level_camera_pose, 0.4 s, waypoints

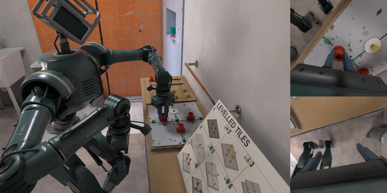R -98 507 519, -1 100 0, 1 0 -100, 110. L 64 575 880, 0 100 0, 84 0 55, 27. Base. Camera 635, -2 46 89, 100 5 0
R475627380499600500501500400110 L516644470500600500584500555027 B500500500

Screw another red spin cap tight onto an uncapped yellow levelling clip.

R475626380499600502501502400110 L516644470500600500578500563042
